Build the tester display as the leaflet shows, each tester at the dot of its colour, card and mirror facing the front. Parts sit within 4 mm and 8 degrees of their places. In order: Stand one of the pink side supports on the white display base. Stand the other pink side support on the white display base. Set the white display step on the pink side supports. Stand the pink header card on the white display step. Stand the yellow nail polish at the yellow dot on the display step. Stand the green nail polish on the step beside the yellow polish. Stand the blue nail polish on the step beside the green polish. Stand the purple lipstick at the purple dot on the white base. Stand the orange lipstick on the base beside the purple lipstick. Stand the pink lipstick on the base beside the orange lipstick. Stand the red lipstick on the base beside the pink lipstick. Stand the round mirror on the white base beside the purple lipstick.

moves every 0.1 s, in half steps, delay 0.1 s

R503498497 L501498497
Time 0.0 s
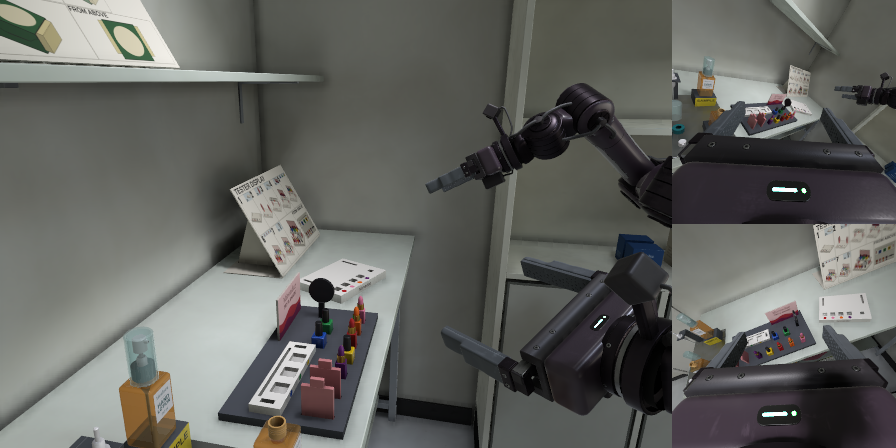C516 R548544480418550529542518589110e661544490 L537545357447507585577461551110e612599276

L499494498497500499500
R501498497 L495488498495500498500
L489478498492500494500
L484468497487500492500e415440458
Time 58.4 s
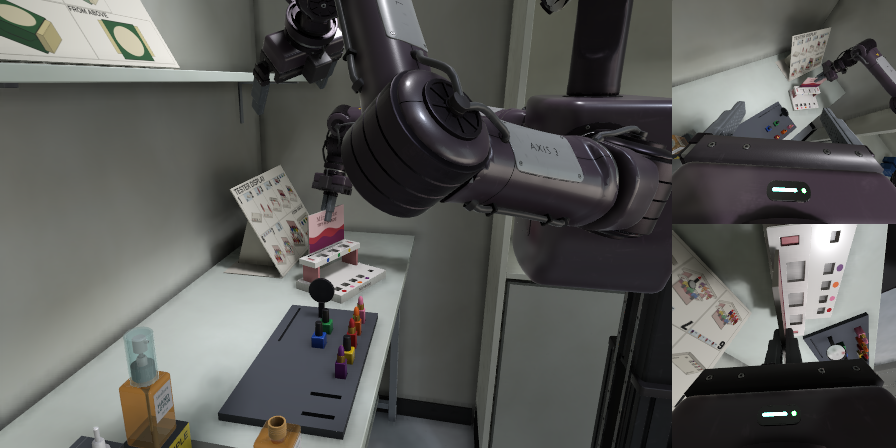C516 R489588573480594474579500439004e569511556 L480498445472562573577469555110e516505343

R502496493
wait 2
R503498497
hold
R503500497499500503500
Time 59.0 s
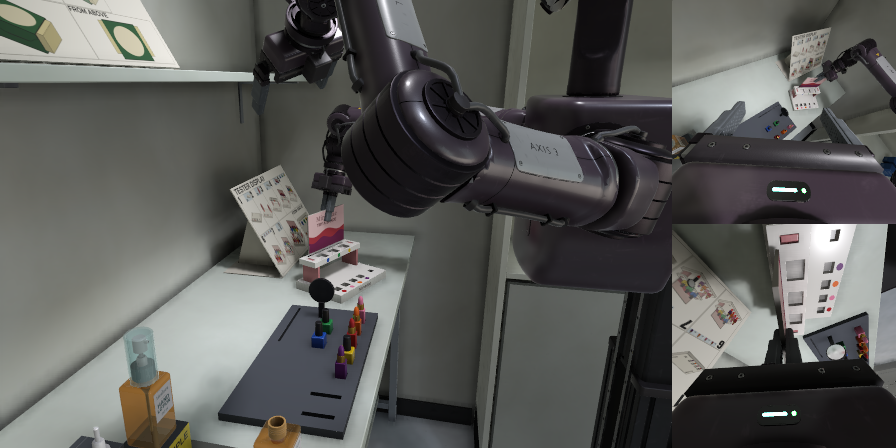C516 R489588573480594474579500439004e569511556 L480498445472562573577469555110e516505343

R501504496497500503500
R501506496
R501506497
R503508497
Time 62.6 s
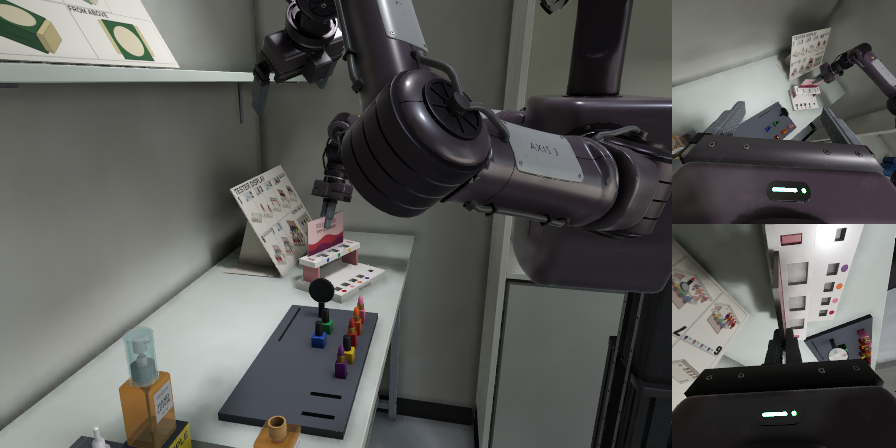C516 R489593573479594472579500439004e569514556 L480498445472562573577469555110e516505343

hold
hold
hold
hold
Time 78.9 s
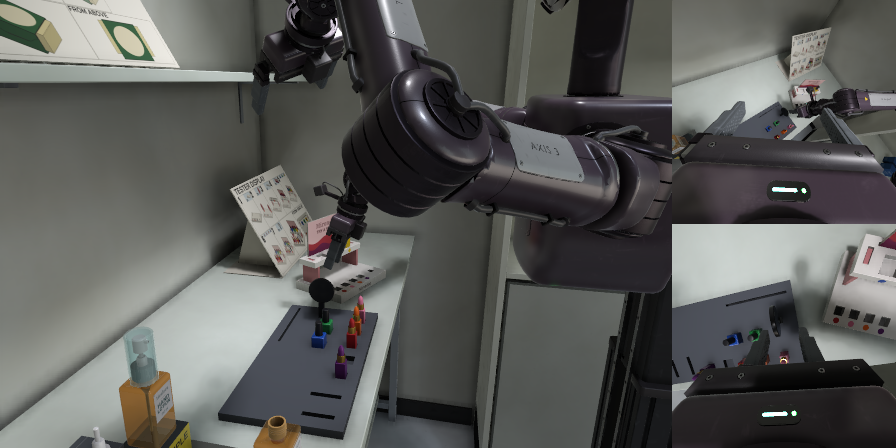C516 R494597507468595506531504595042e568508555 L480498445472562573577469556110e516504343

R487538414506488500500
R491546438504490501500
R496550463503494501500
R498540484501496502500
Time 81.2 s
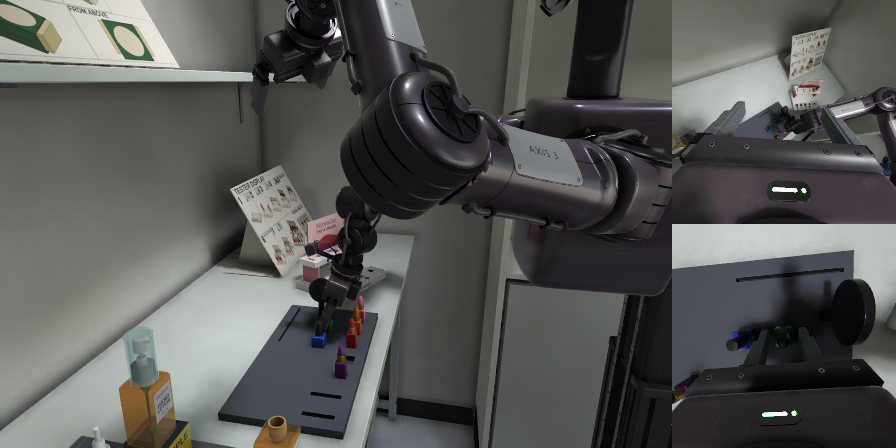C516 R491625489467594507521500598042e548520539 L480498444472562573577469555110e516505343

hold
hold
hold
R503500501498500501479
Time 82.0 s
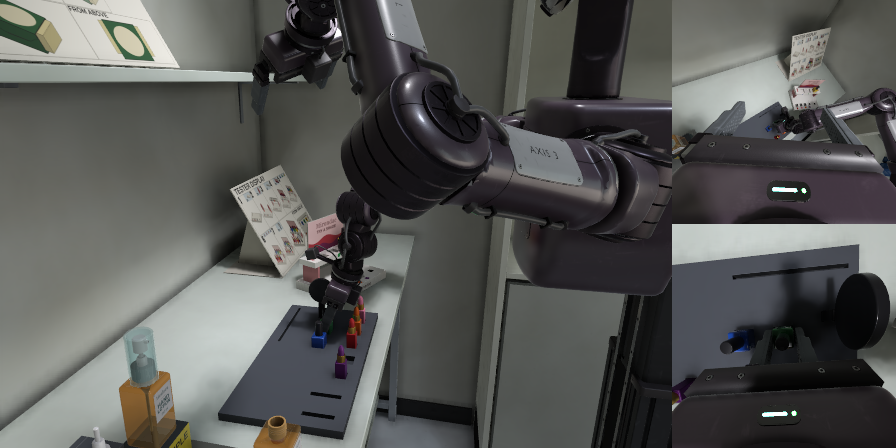C516 R491627489467594507521501598028e548522540 L480498444472562573577469555110e516505343

hold
hold
R502498499500500500493
R502498499500500500504
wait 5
R503490501
R503480501
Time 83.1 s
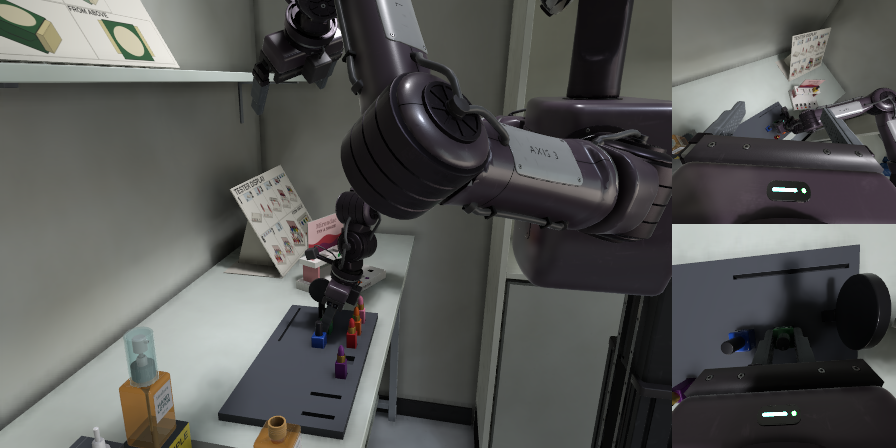C516 R491627489467594507521500598027e548522539 L480498444472562573577469555110e516505343

R502466499
R503456501
R501436504500504500500
R503420509499508498500
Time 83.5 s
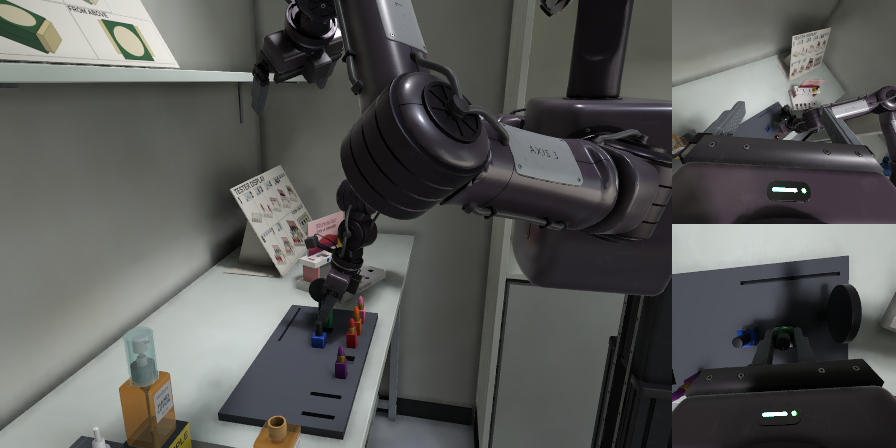C516 R491619490467594507521501598027e549519541 L480498444472562573577469555110e516505343

R504408524497510499500e523452517
R505404539497512499500
R508414559495514498500
R511434579495514498500
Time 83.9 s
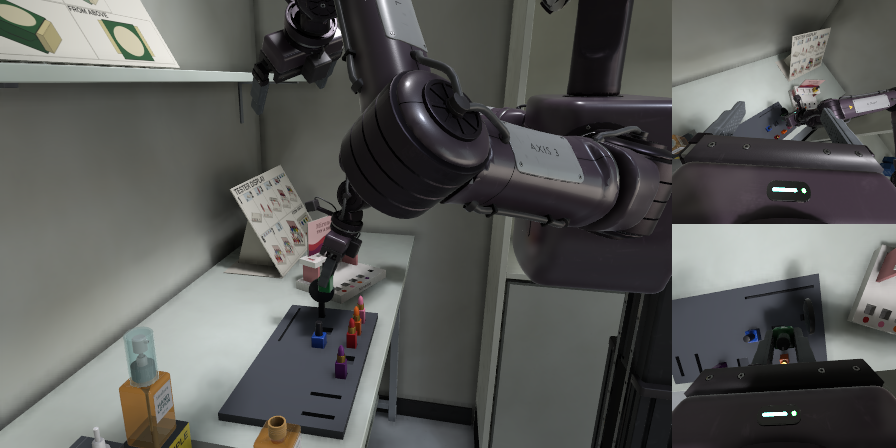C516 R492599496468594507529502596027e555509545 L480498444472562573577469555110e516504343

R510456594497514497500
R510474602497516499500
R510486609500518500500e558502533
R510494609502518499500e549504525
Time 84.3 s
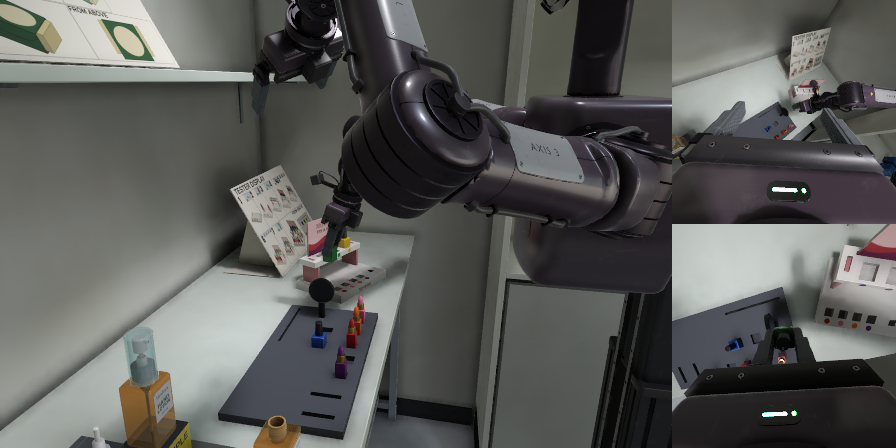C516 R494590517470595508540505591027e569507555 L480498445472562573577469555110e516505343

R510502607504516499500e538510518
R508508607504516501500e532510514
R506514608504516501500
R503518607506516500500
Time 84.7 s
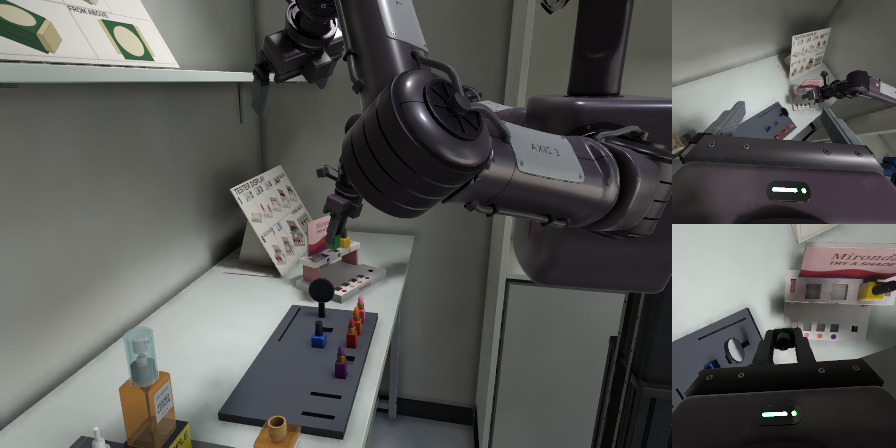C516 R495592541472595514552503586027e580509560 L480498444472562573577469555110e516505343

R502524603506514500500
R500526597505512502500
R501528580503508503500
R502530561503506501500
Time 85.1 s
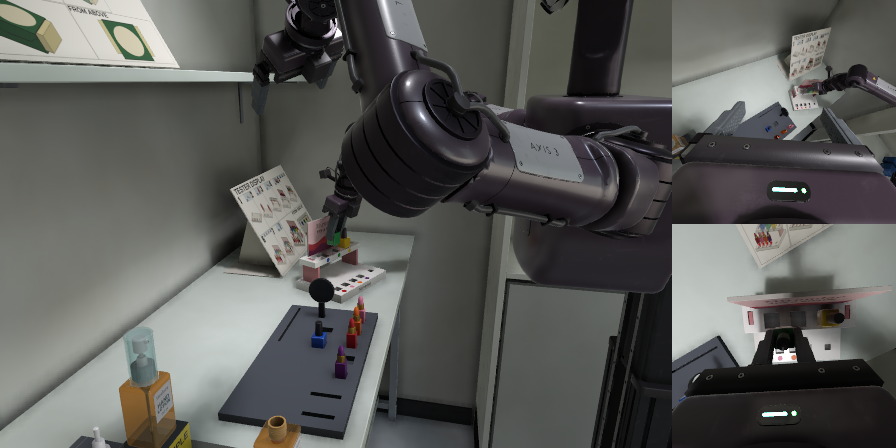C516 R495597564474594520560500580027e584512562 L480498445472562573577469555110e516505343

R501524534
R501518510
R501508497
hold
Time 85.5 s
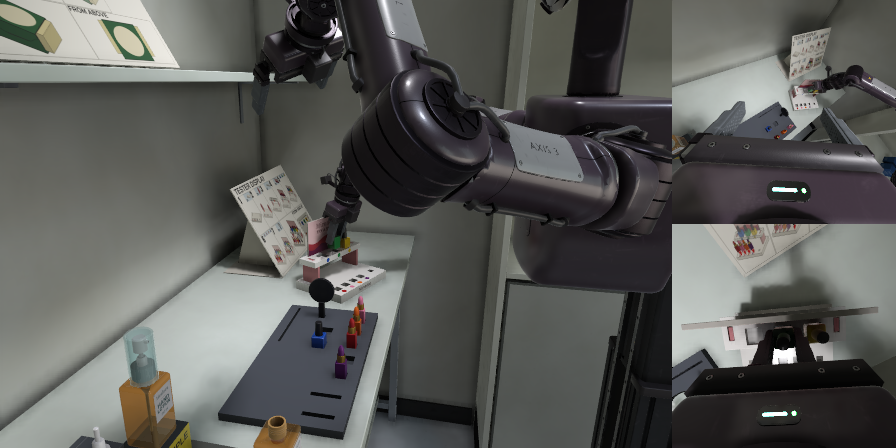C516 R495603570474594521561499579027e584514562 L480498445472562573577469555110e516505343

hold
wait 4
R501496496
hold
hold
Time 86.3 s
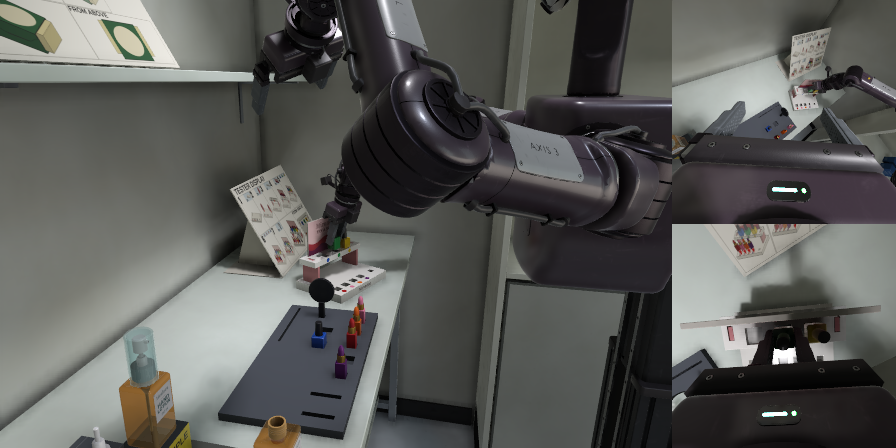C516 R495603570474594521561500579027e584514562 L480498445472562573577469555110e516505343

hold
R501500497
R501504497501500502500
R501506497
R501506497
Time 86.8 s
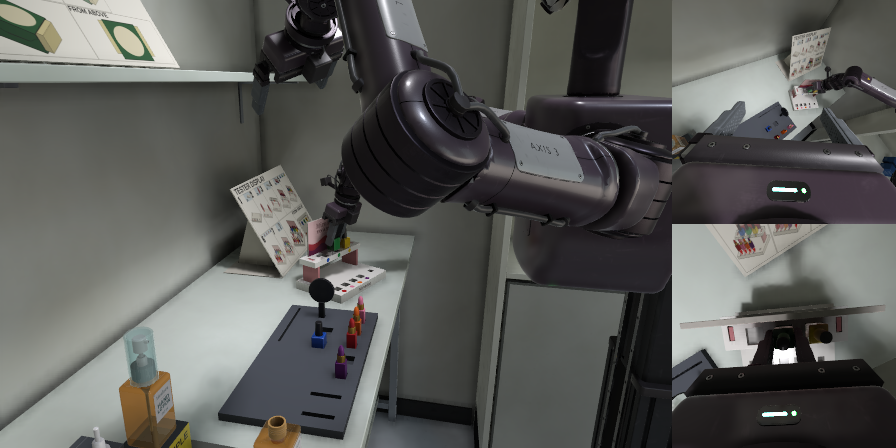C516 R495604570473594521561500579027e584515562 L480498445472562573577469555110e516505343

R501506497
R501508497
R504508499
R504508499
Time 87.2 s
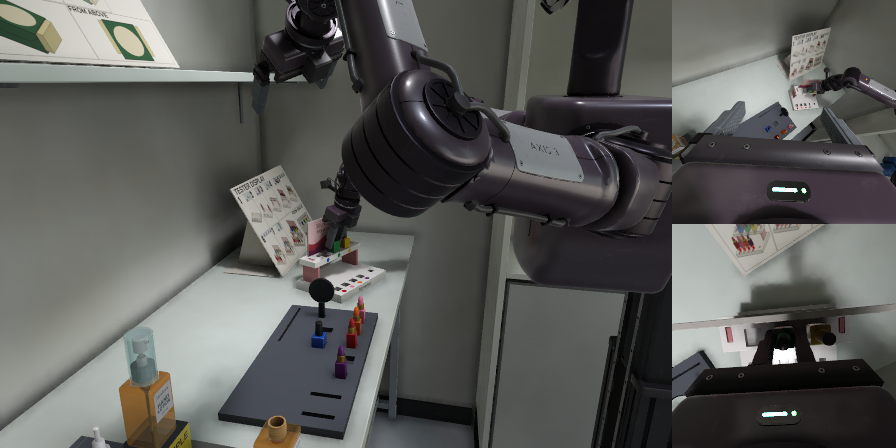C516 R495606570473594521561500579027e583515562 L480498445472562573577469555110e516505343

hold
R501500497
Re490496497
hold
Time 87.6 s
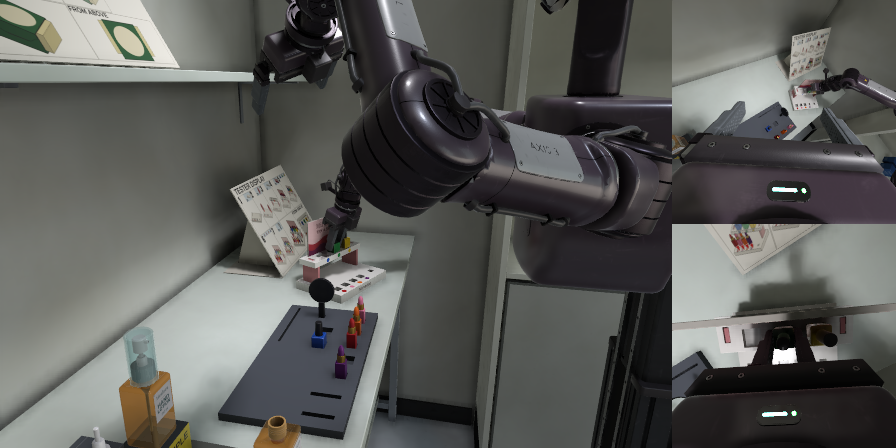C516 R495607570473594521561500579027e583516562 L480498445472562573577469555110e516505343

hold
R504498499500500500511
hold
hold
R501498497
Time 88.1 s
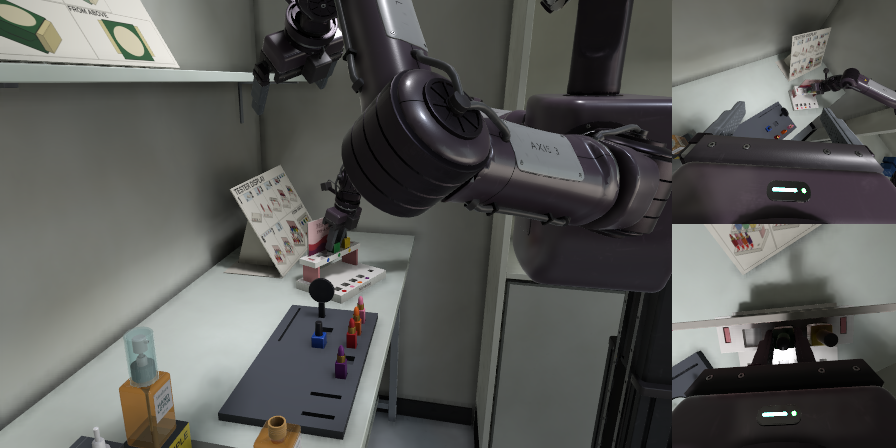C516 R495607570473594521561500579027e583515562 L480498445472562573577469555110e516504343

hold
hold
hold
hold
R504488499
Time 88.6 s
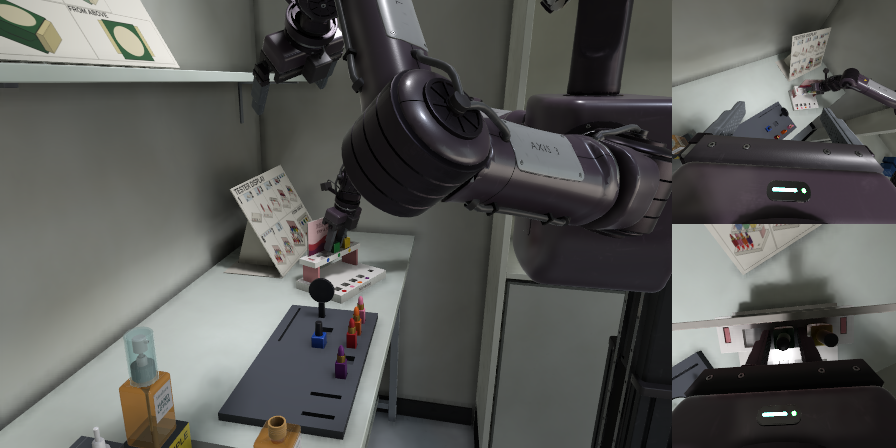C516 R495607570473594521561500579038e583515562 L480498445472562573577469555110e516504343

R503476497
R501456497
R501442497
R500438494
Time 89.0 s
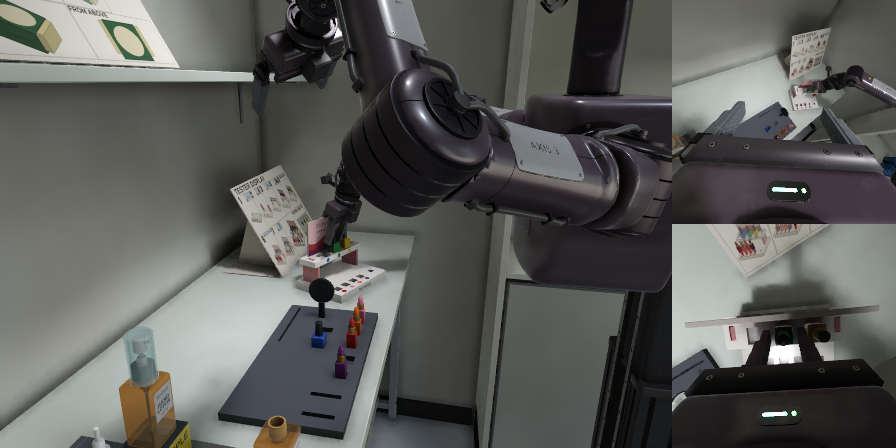C516 R495601570473594521561500579038e584514562 L480498445472562573577469555110e516504343

R502444487500500500504
R499454466500498500500e492478494
R497464442498496501500
R496474417499492503500
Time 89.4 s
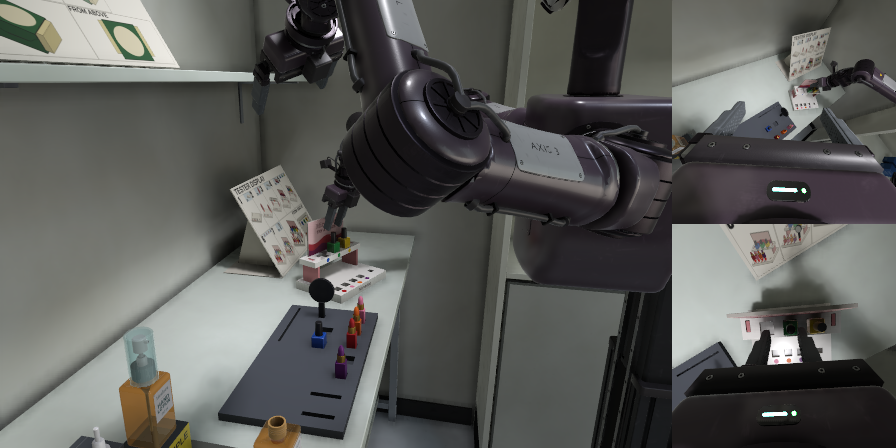C516 R494590565472594520560500580042e586510562 L480498445472562573577469555110e516505343

R494484398497490503500
R493494388496486506500
R492502386496484508500
R491510391496482508500e466498488
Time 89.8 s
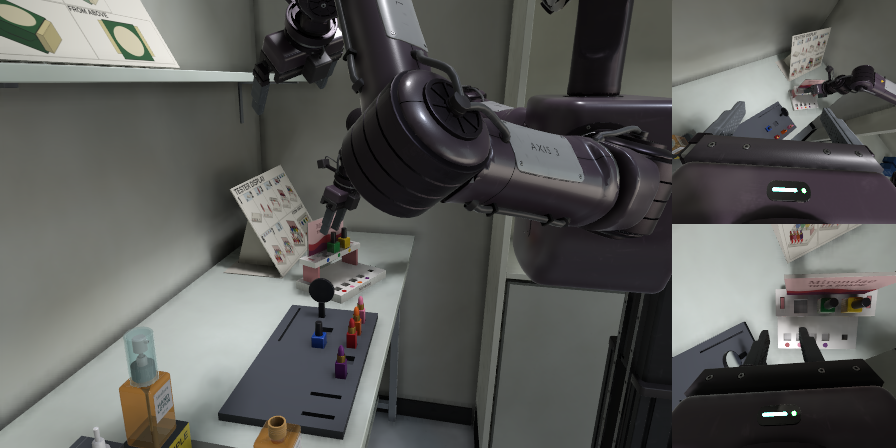C516 R493587543468593516553504585042e583509561 L480498445472562573577469555110e516505343

R490518391496482506500e459498485
R490524393498482505500e450498479
R492528393499482503500e439500472
R493532396502484499500e431502465
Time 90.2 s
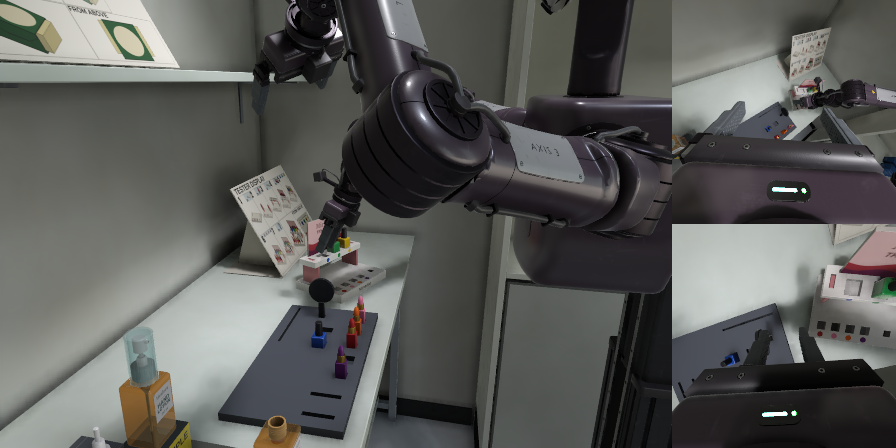C516 R490592520462592509541508591042e574508558 L480498445472562573577469555110e516505343

R496536398503484497500e420502452
R497536399504484494500
R497534399506486494500
R499536401506488494500
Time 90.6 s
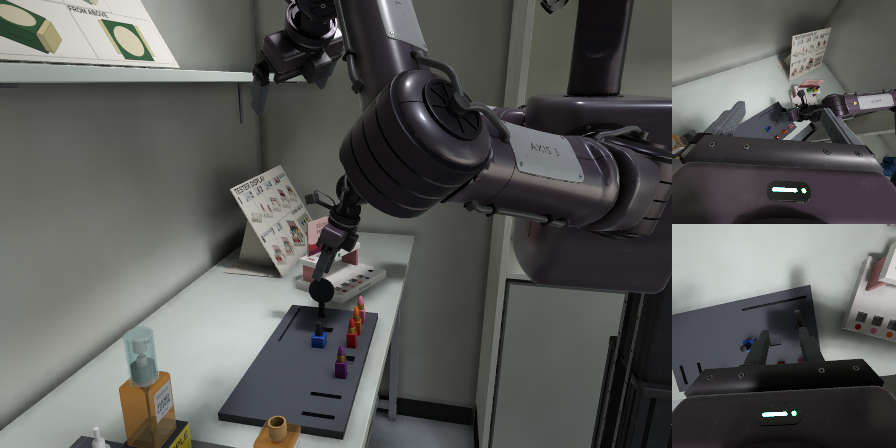C516 R488600497464593507530504595042e558509548 L480498444472562573577469556110e516505343

R499538405504488494500
R500536422503490497500
R502532440502494499500
R502526463
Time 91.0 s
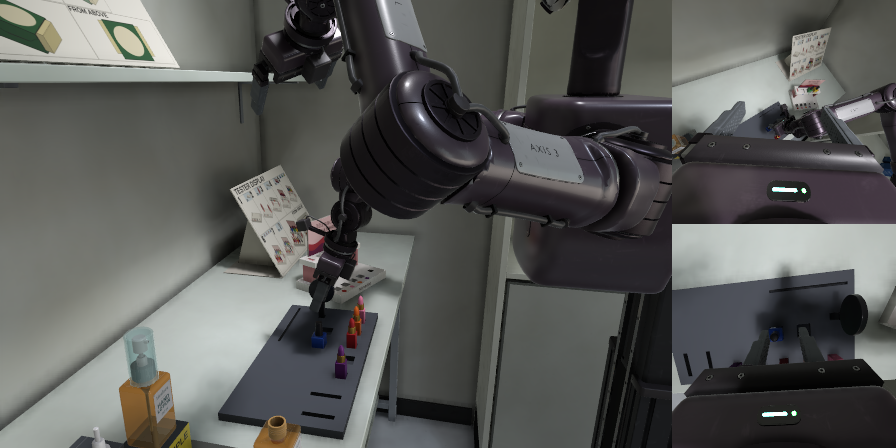C516 R488608478467594508522499598042e544513534 L480498444472562573577469555110e516504343

R503518484
R503508497
R503502501
hold
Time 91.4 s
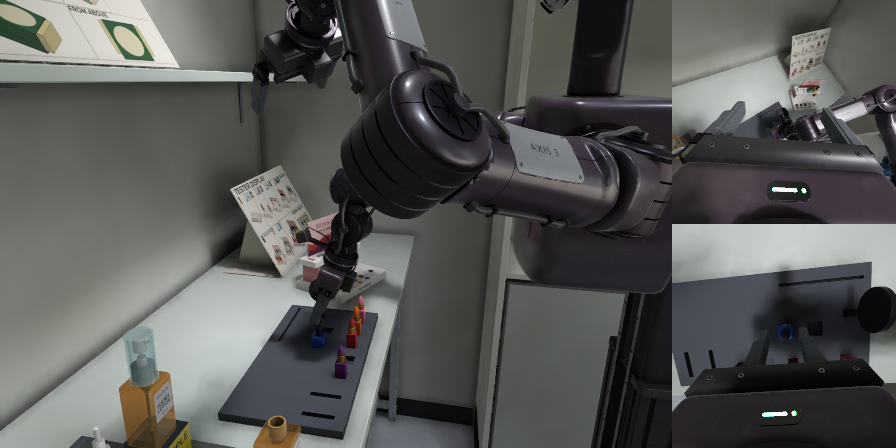C516 R488612474467594508522499598042e540515529 L480498444472562573577469555110e516504343

hold
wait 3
R501498504
hold
hold
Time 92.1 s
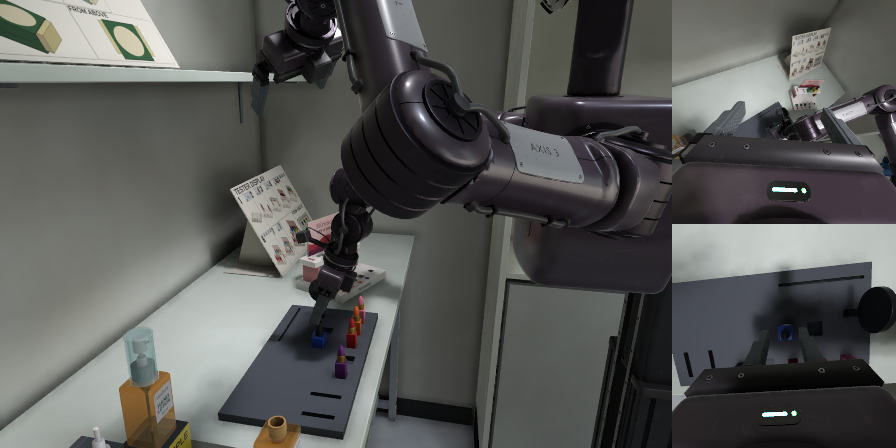C516 R488612474467594508522499598042e540515529 L480498444472562573577469555110e516505343

hold
R504508501498498501500
R504518501e500506500
R504536501e495514493
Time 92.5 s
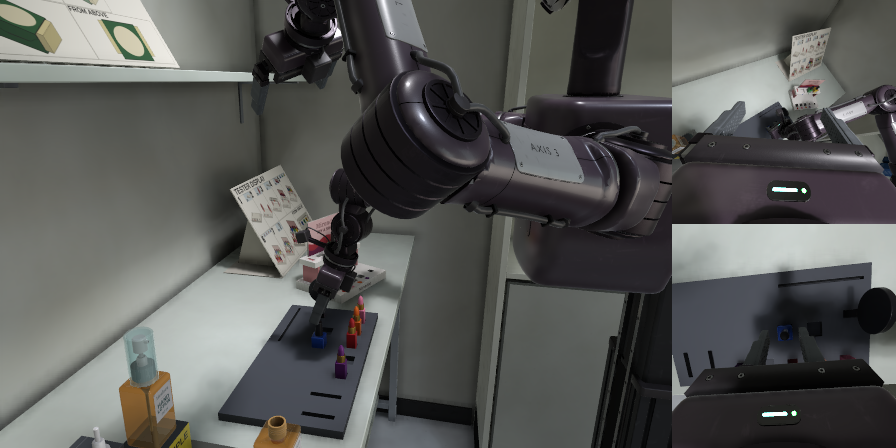C516 R488612475467594507521500598042e541516530 L480498444472562573577469555110e516505343

R502548499
R503548501
R503540501500498500500
R502528499
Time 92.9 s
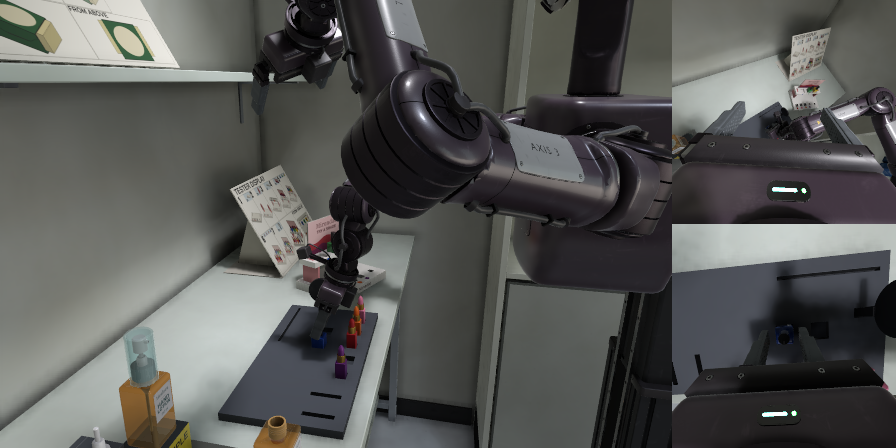C516 R488622475467594507521500598042e540520528 L480498444472562573577469555110e516504343

R504520501
hold
R503502501
hold
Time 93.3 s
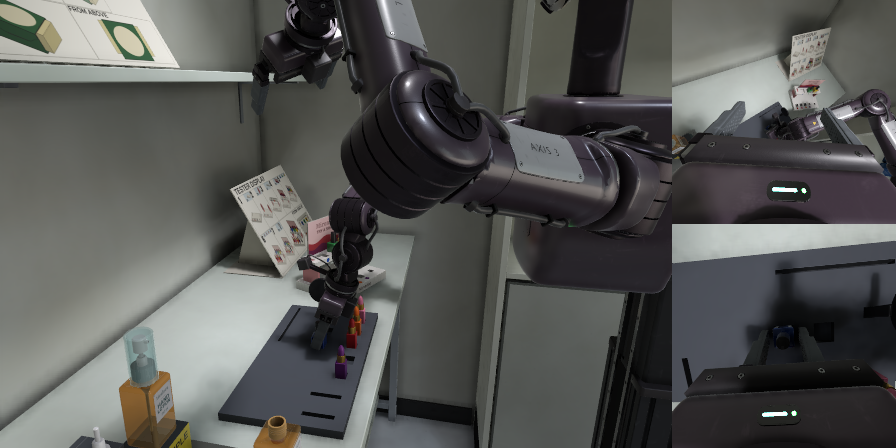C516 R488627475467594507520500598042e539523528 L480498444472562573577469555110e516504343

R503498501500500500479
hold
hold
hold
hold
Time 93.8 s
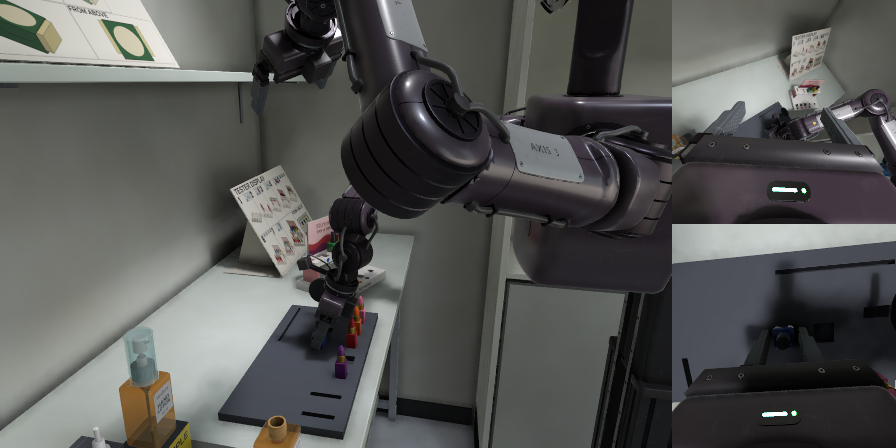C516 R488627475467594507520500598034e539523528 L480498444472562573577469555110e516504343

hold
hold
R502500499500500500493
R502500499500500500504
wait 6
R503492501
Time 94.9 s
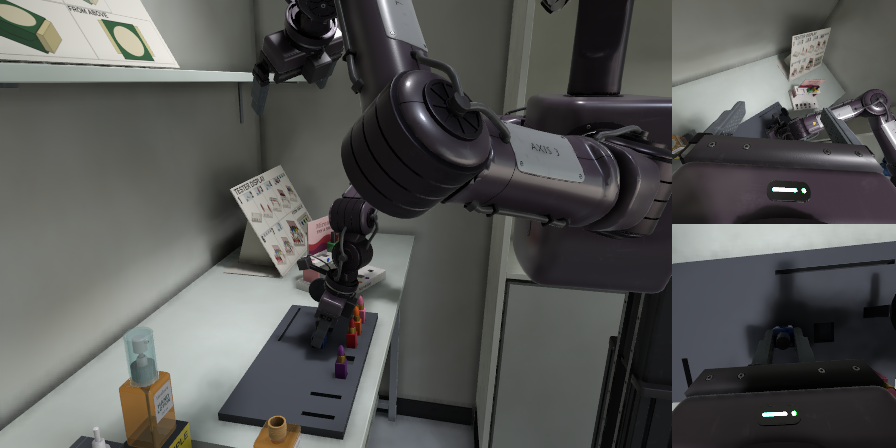C516 R488627475467594507520500598027e539523528 L480498444472562573577469555110e516504343

R503482501
R499470504
R499462509500502500500
R498450524500506500500
